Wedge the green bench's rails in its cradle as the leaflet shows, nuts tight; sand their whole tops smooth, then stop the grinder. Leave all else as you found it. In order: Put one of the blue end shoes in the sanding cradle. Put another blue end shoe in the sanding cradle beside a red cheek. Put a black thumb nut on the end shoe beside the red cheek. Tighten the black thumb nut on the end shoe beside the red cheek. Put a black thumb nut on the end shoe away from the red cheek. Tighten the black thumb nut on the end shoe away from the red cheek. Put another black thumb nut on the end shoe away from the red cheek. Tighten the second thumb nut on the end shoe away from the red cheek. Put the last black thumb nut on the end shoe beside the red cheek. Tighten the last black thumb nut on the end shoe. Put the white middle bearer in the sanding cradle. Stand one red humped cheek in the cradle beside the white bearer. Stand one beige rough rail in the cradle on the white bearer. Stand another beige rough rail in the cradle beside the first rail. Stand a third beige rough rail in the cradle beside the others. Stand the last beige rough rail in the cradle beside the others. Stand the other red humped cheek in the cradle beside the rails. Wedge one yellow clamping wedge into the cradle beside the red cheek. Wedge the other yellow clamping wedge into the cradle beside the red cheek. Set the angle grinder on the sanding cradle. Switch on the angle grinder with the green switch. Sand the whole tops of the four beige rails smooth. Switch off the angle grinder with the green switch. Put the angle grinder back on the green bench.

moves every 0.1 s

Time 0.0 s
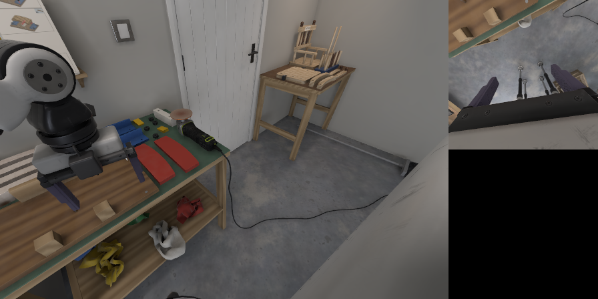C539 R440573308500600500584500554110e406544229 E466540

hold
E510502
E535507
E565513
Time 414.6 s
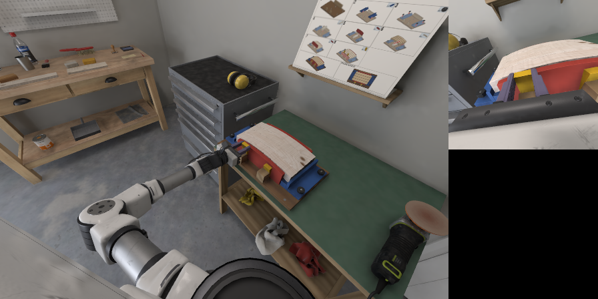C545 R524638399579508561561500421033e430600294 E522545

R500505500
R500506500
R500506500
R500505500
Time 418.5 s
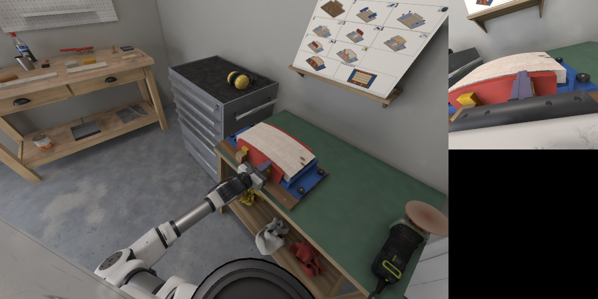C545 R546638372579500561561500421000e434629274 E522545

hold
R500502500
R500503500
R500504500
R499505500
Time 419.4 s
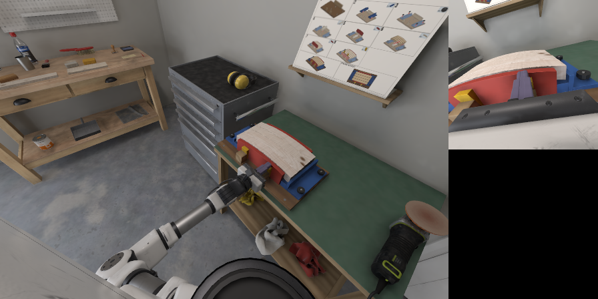C544 R546640372579500561561500421000e435630274 E522545

R500508500
R500510500
R500512500499500501500
R500514501
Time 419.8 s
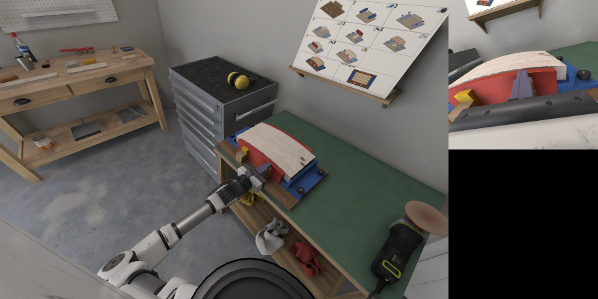C544 R546640372579497561561500421000e436631274 E522545

R500515501
hold
R501502501500500500500
hold
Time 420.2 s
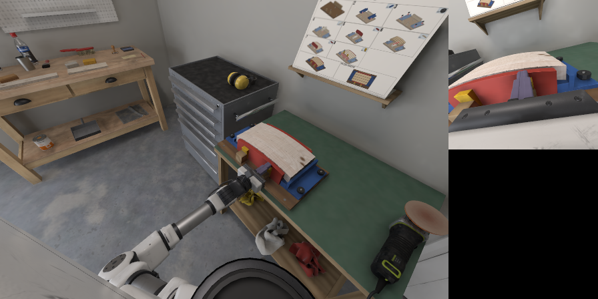C544 R546640372579496561561500421000e436631273 E522545

R501502501499500501500
hold
hold
hold
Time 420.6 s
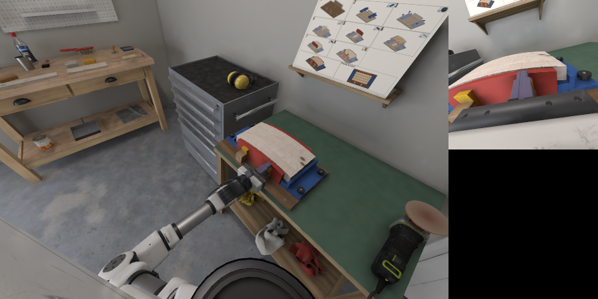C544 R546640372579496561561500421000e436631273 E522545

R498491494498502500500
R497481488495504498500
R504482484492507497500
R514490482489510496500
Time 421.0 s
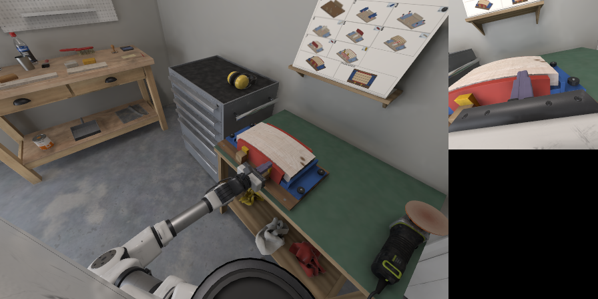C545 R546635368581498558558495419000e431623275 E522545

R520495482487512495500
R520496482486512495500
R520496482485511496500
R520496481485511497500
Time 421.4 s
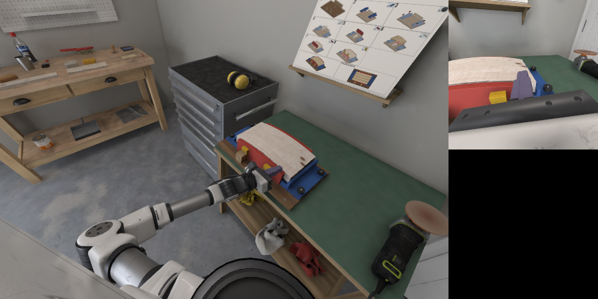C545 R554633360590502543542475413000e428608286 E522545

R519496481485510497500
R519497482484510497500
R519497482483509498500
R519496482483508499500
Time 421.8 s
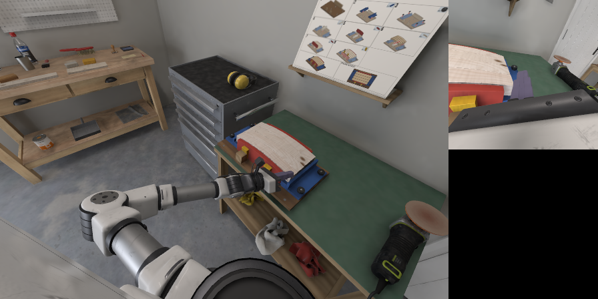C545 R563631351596508526527450417000e431594298 E522545

R519496481483508499500
R519496481483507499500
R519496482483506500500
R519496482483506501500
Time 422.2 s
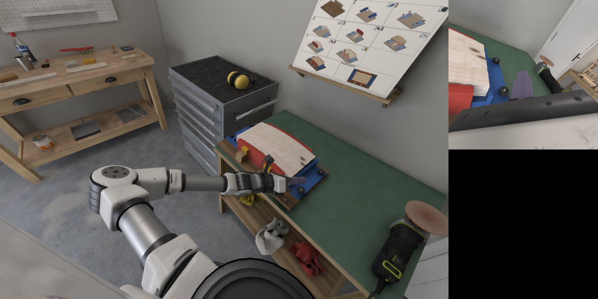C545 R571629344598511515519432429000e437584308 E522545

R519496482482505501500
R519496482482504502500
R519497482482503503500
R519496482482502503500
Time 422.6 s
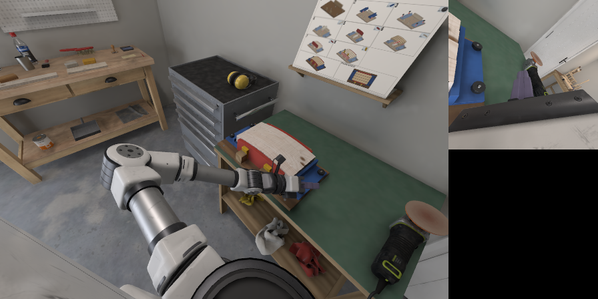C545 R580627335598517503517414451000e444575315 E522545

R519496482482500504500
R519496482482499505500
R519497482482499505500
R519497483483498505500
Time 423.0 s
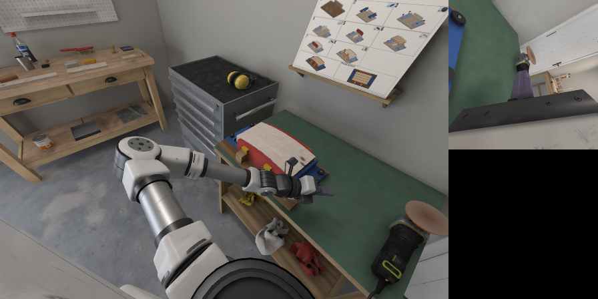C545 R588626327597524498523406476000e449575319 E522545

R520497483483497506500
R519496483483496507500e500572491
R518496483484495507500e509570491
R517497484485493508500e518554496
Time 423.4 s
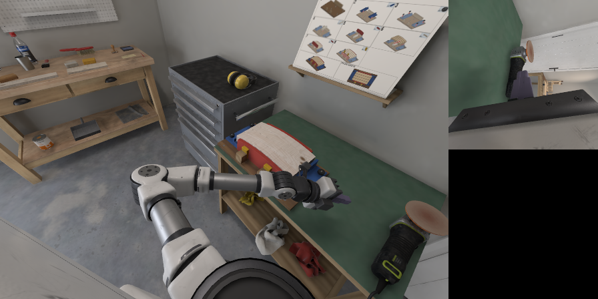C545 R597624320594533496533406502000e451600317 E522545

R518498484485493509500
R518498485485492509500
R518498485486491508500
R517497485487490508500
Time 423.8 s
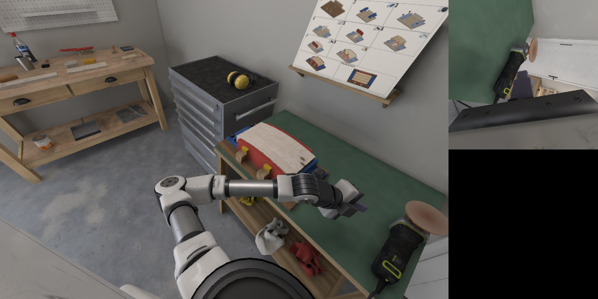C545 R603623313590544498543413524000e463614320 E522545

R517497485488489509500
R517498485488489510500
R517498485488489510500
R517498485489488509500
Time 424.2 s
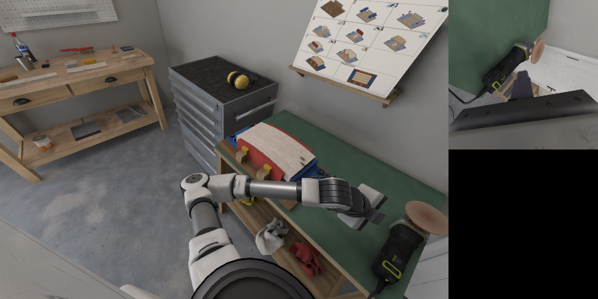C545 R611622307583556503549426546000e480616326 E522545

R516498485490487509500
R516497486491487510500
R516497486491487510500
R516498485492486510500
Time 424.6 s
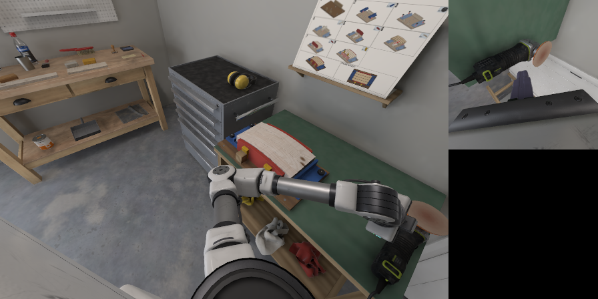C545 R618621300573568508548441565000e501613331 E522545

R516498485493486510500
R515497485494487509500
R510498491496492505500
hold
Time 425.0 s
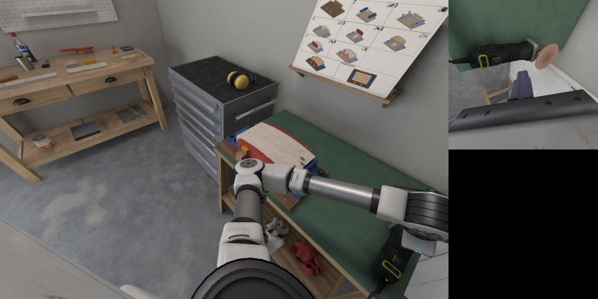C545 R624620294560579514541455579000e519607332 E522545

R500499500500499500500
hold
R500500500
hold
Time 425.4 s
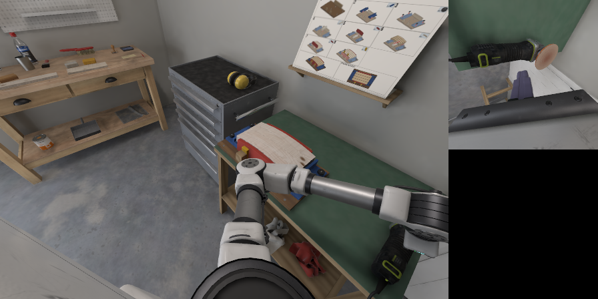C544 R625620294560579514540455580000e519607332 E522545

hold
hold
R500501501
hold
hold
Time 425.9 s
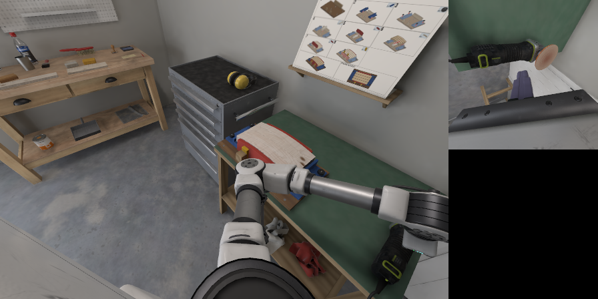C545 R625620294560579514540455580000e519607332 E522545

hold
B499499503
B497497510
B494493522
B491490534
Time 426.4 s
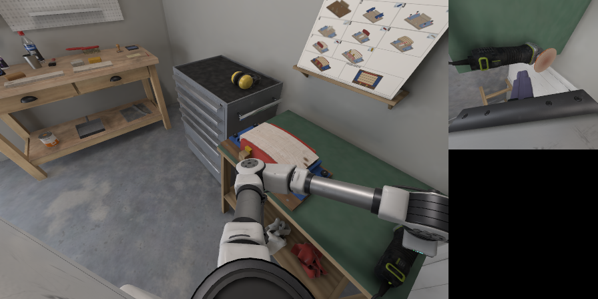C545 R625620294560579514540455580000e519607332 E522545

B488486544
B485483553
B483481561
B482479567
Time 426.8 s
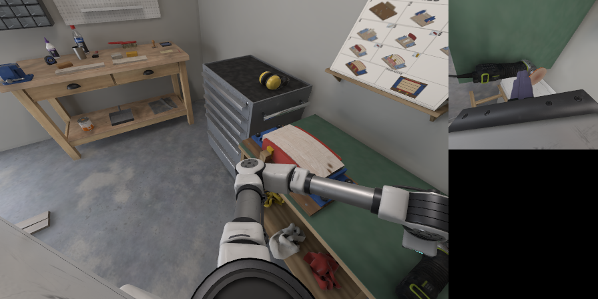C545 R624620294560579514540455580000e519607332 E522545

B481477572
B480476575
B480476576
B481476574
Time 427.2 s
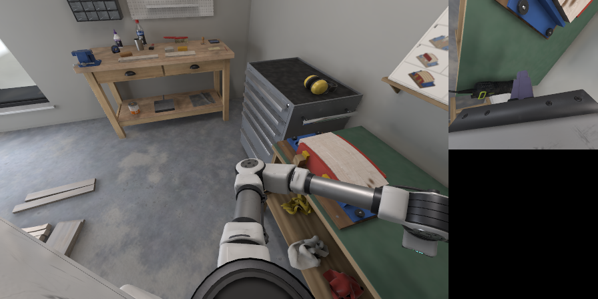C544 R625620294560579514540455580000e519607332 E522545

B481477572
B482479567
B484481561
B486483553
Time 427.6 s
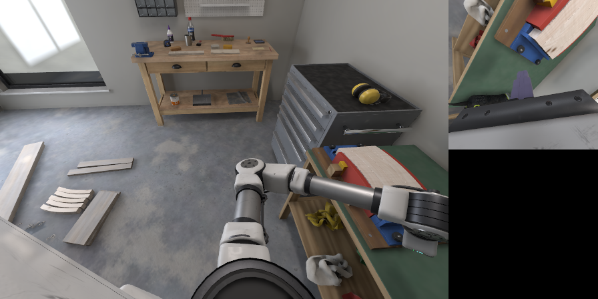C544 R625620294560579514540455580000e519607332 E522545

B488486544
B491490533
B494493522
B497497511
